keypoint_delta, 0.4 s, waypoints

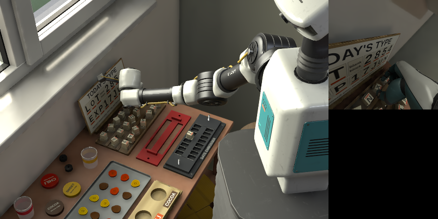R -159 1211 1397, -13 99 1, 8 0 100, 13, tips 15 26 124, 15 67 126, 7 43 74, -10 40 66, -22 39 59. Base. Camera 1275, -1 67 74, 100 1 0

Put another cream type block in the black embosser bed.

R494507502498500501498499501t500500500i500499500m500500500r500500500l500500500 B500500500
